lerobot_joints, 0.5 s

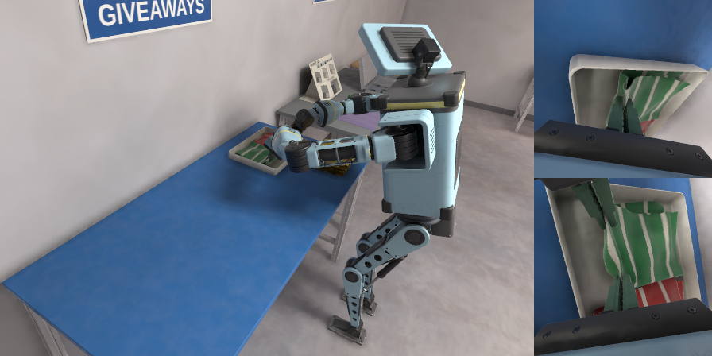R joints 83 22 -84 77 55 -54 -33, 612 -54 852, 42 28 -86, 90 1 44, 3. L joints 86 21 -89 78 55 -53 -28, 609 50 849, 43 -26 -86, 90 1 44, 4. Torso joints 473. Base. Camera -57 1329 1694, 39 -74 -56, -86 -51 8
{"right_j1.pos": 83.3, "right_j2.pos": 21.8, "right_j3.pos": -84.0, "right_j4.pos": 77.5, "right_j5.pos": 54.9, "right_j6.pos": -54.2, "right_j7.pos": -33.2, "right_grip.pos": 3, "left_j1.pos": 85.8, "left_j2.pos": 21.3, "left_j3.pos": -88.8, "left_j4.pos": 77.9, "left_j5.pos": 55.0, "left_j6.pos": -52.9, "left_j7.pos": -28.0, "left_grip.pos": 4, "t1.pos": 472.9, "forward.pos": 0.0, "left.pos": 0.0, "turn_left.pos": 0.0}

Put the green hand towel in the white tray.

{"right_j1.pos": 82.4, "right_j2.pos": 22.3, "right_j3.pos": -84.2, "right_j4.pos": 78.4, "right_j5.pos": 55.1, "right_j6.pos": -54.5, "right_j7.pos": -32.8, "right_grip.pos": 0, "left_j1.pos": 85.1, "left_j2.pos": 21.2, "left_j3.pos": -89.0, "left_j4.pos": 78.4, "left_j5.pos": 55.2, "left_j6.pos": -53.6, "left_j7.pos": -27.4, "left_grip.pos": 0, "t1.pos": 472.9, "forward.pos": 0.0, "left.pos": 0.1, "turn_left.pos": 0.0}
